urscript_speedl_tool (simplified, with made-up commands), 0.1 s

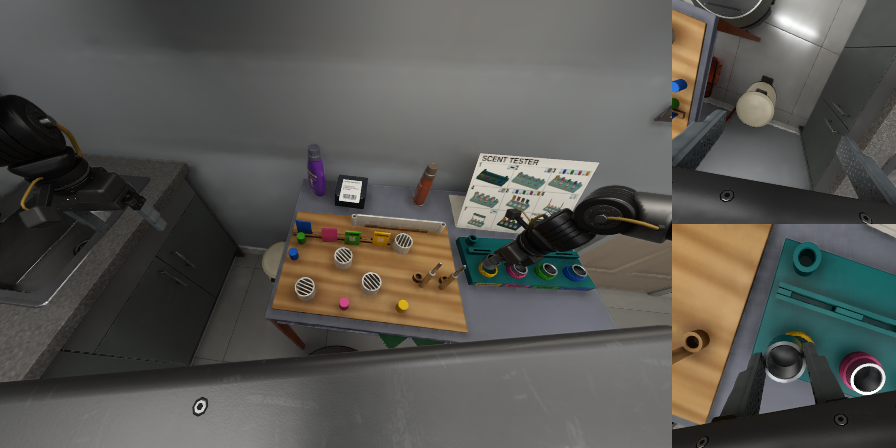R 474 609 300, -8 98 16, 88 0 47, 38. L -421 375 262, 0 100 0, -100 0 -3, 110. Base. Camera 712, 0 82 57, 100 0 0

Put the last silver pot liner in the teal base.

right: speedl(in_tool([-0.022, 0.006, 0.014, 0.00, 0.00, 0.00]), a=5)
right: rq_move(255)
left: speedl(in_tool([0.000, 0.000, 0.000, 0.00, 0.00, 0.00]), a=5)
left: rq_move(0)
set_base([0.000, 0.000, 0.00])
